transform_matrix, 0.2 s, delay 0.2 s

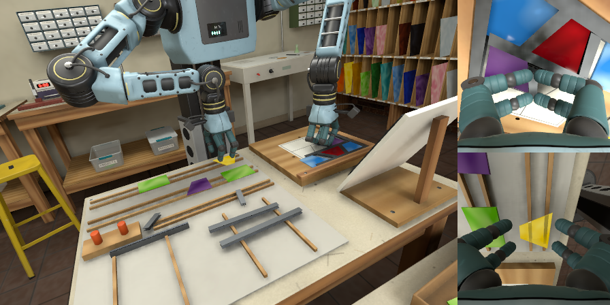R 264 -188 888, 0 0 -100, -97 25 0, 53, tips 19 -35 117, 19 35 118, -19 35 118, -19 -34 117. L 436 60 867, 0 -1 -100, 18 -98 1, 0, tips 19 7 109, 19 -9 109, -19 -9 109, -19 8 109. Base. Camera 818 -554 1211, -74 52 -43, 62 77 -13
right matrix: -0.252 -0.968 0.001 0.264 -0.968 0.252 -0.001 -0.188 0.001 -0.001 -1.000 0.888; gripper: 0.053; thumb: 0.019 -0.035 0.117; index: 0.019 0.035 0.118; middle: -0.019 0.035 0.118; ring: -0.019 -0.034 0.117
left matrix: 0.983 0.184 0.005 0.436 0.184 -0.983 -0.005 0.060 0.004 0.006 -1.000 0.867; gripper: 0.000; thumb: 0.019 0.007 0.109; index: 0.019 -0.009 0.109; middle: -0.019 -0.009 0.109; ring: -0.019 0.008 0.109
base: 0.000 0.000 0.000

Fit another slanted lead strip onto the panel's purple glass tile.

right matrix: -0.252 -0.968 0.001 0.264 -0.968 0.252 -0.001 -0.188 0.000 -0.002 -1.000 0.887; ring: -0.019 -0.035 0.117
left matrix: 0.983 0.183 0.003 0.437 0.183 -0.983 -0.003 0.068 0.002 0.003 -1.000 0.863; thumb: 0.019 0.005 0.109; index: 0.019 -0.004 0.105; middle: -0.019 -0.004 0.105; ring: -0.019 0.004 0.106
